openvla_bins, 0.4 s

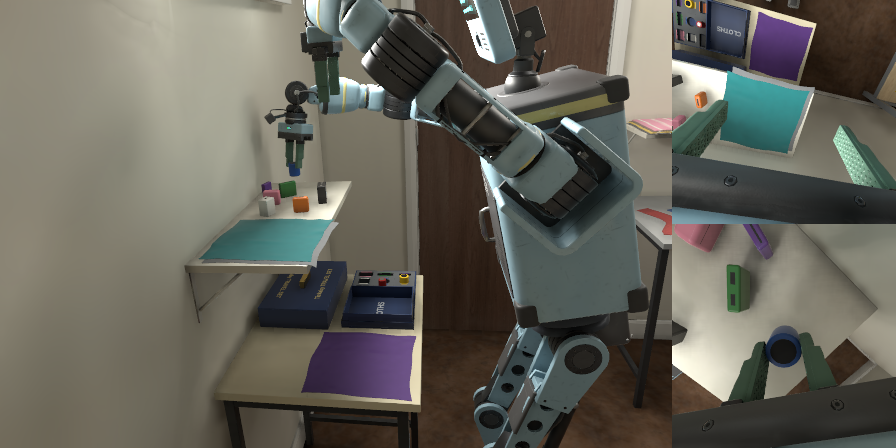R -128 -184 1495, -5 97 22, -70 -20 68, 33. L -13 -259 963, 7 93 35, -17 36 -92, 110. Base. Camera 751, -8 -93 -35

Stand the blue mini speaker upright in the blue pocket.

176 110 107 128 128 128 69 128 128 128 128 128 128 255 128 128 128
